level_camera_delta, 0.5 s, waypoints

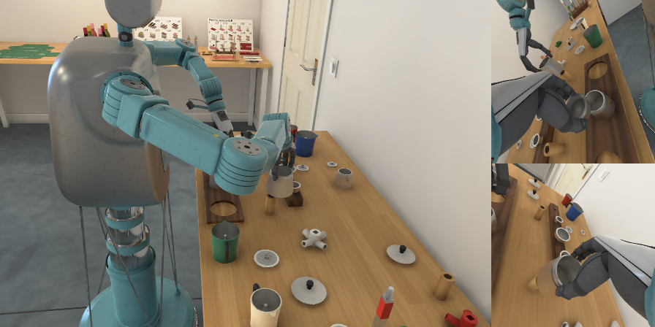R 142 570 1011, 0 100 0, 50 0 86, 66, tips 15 6 125, 21 87 126, 4 87 125. L -54 593 1196, 0 100 0, -60 0 80, 48, tips 16 -13 124, 21 -76 125, 4 -76 125. Base. Camera 1532, 2 48 88, 100 -5 0

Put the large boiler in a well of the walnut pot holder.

R500500501500500500485t500510500i500494500m500496500 L500500500500500500485t500491499i500507499m500504499 B475505434
